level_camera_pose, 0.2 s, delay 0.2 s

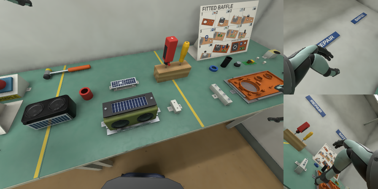R 456 314 197, -23 57 78, -16 -82 55, 81, tips 13 -21 97, 18 100 98, 3 100 99. L -272 41 344, 23 62 75, -18 79 -59, 39, tips 12 -14 104, 18 -65 105, 4 -65 105. Base. Head 2 37. Camera 436, -1 79 61, 100 1 0
R614579299477557578484418555081t500500500i500500500m500500500 L432510336523562575482579441039t500500500i500500500m500500500 B500500500 E500500

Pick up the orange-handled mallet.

Rt499499500 L422528346506578562488562423039i500501500m500501500
